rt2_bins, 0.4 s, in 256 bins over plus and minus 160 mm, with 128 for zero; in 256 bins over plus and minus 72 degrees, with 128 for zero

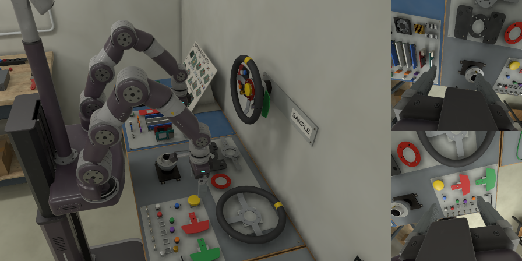R 404 -226 1078, 0 0 -100, 0 -100 0, 94. L 425 183 1088, 0 0 -100, 0 -100 0, 94. Base. Camera 172 -1011 1951, 21 76 -61, 97 -25 2

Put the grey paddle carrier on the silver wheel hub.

0 128 128 128 128 128 128 0 128 128 128 128 128 128 0 167 128 131
